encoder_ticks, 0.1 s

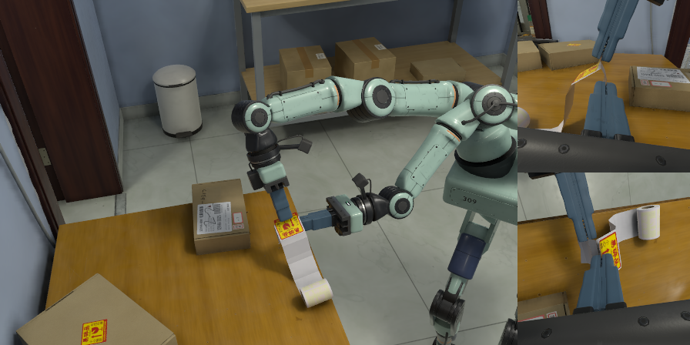R joints 30 50 23 22 -10 98 18, 474 -410 135, 10 38 -92, 65 68 35, 0. L joints -77 91 -54 74 -158 43 14, 441 -382 93, 76 -65 0, -64 -75 -17, 0. Torso joints 276. Camera 1183 48 875, -65 -47 -60, -55 83 -6
2385,2612,2305,2299,1929,3162,2258,0,1173,3082,1430,2890,253,2533,2205,0,276

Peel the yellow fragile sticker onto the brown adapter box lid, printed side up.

2385,2613,2305,2296,1930,3166,2259,0,1175,3084,1431,2894,251,2542,2207,0,276
